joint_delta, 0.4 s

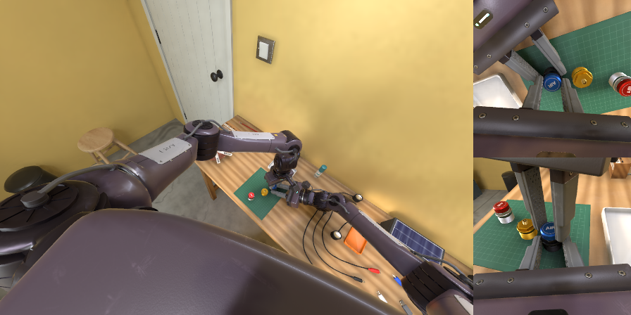R joints 35 32 -71 61 -33 35 -162, 478 -32 17, 11 92 -38, 99 -12 0, 31. L joints 65 3 -93 60 -73 -19 -172, 480 -22 45, 0 0 -100, -69 72 0, 27. Torso joints 835. Base. Camera 123 25 735, 52 21 -82, 37 -93 0

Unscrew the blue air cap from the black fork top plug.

R501498499497500501499469 L521494459502517535665473 B500500500
